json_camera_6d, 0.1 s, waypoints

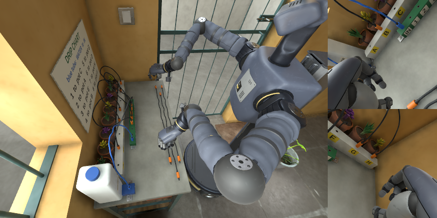R -68 -202 973, -19 36 91, -95 -31 -8, 9, tips 15 30 124, 15 64 125, 6 43 74, -10 40 66, -22 39 59. L 14 180 692, 2 85 53, 99 -7 8, 8, tips 15 -30 125, 15 -63 125, 6 -44 74, -9 -41 66, -21 -39 60. Base. Camera 751, 6 -66 -75
{"right": {"position": [-0.068, -0.202, 0.973], "rotation": [-0.258, 0.878, -0.403, -0.946, -0.314, -0.077], "gripper": 0.009, "thumb": [0.015, 0.030, 0.124], "index": [0.015, 0.064, 0.125], "middle": [0.006, 0.043, 0.074], "ring": [-0.010, 0.040, 0.066], "little": [-0.022, 0.039, 0.059]}, "left": {"position": [0.014, 0.180, 0.692], "rotation": [-0.108, -0.521, 0.847, 0.994, -0.074, 0.081], "gripper": 0.008, "thumb": [0.015, -0.030, 0.125], "index": [0.015, -0.063, 0.125], "middle": [0.006, -0.044, 0.074], "ring": [-0.009, -0.041, 0.066], "little": [-0.021, -0.039, 0.060]}, "base": [0.000, 0.000, 0.000]}

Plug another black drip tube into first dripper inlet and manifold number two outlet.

{"right": {"position": [-0.062, -0.203, 1.009], "rotation": [-0.181, 0.942, -0.282, -0.968, -0.221, -0.120], "gripper": 0.009, "thumb": [0.015, 0.029, 0.124], "index": [0.015, 0.065, 0.125], "middle": [0.006, 0.043, 0.074], "ring": [-0.010, 0.040, 0.066], "little": [-0.021, 0.039, 0.059]}, "left": {"position": [0.020, 0.195, 0.707], "rotation": [-0.129, -0.402, 0.906, 0.991, -0.086, 0.103], "gripper": 0.009, "thumb": [0.015, -0.030, 0.125], "index": [0.015, -0.063, 0.125], "middle": [0.007, -0.042, 0.073], "ring": [-0.009, -0.041, 0.066], "little": [-0.021, -0.039, 0.059]}, "base": [0.000, 0.000, 0.000]}
